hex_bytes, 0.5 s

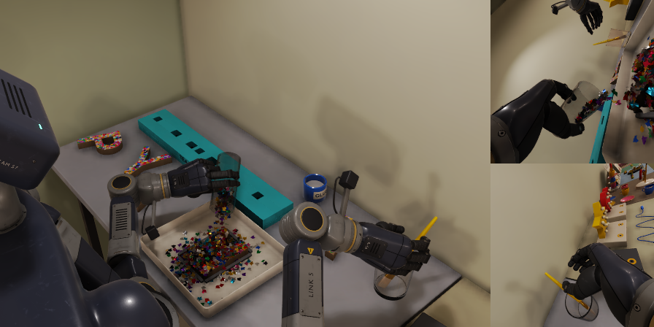R 296 742 759, 61 47 64, 71 4 -71, 32, tips 15 23 124, 21 71 125, 4 70 125, -12 71 122, -28 73 109. L -66 814 1018, 72 44 54, -67 65 36, 51, tips 15 -12 125, 24 -77 125, 7 -80 125, -10 -43 56, -22 -42 51. Base. Camera 926, -1 59 80, 100 2 0

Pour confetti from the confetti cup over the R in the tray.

8017F980B800800800A908008008008008008008008008008008008008008008007A58B68E964EC9D3A29E6800800800800800800800800800800800800800800800800800800
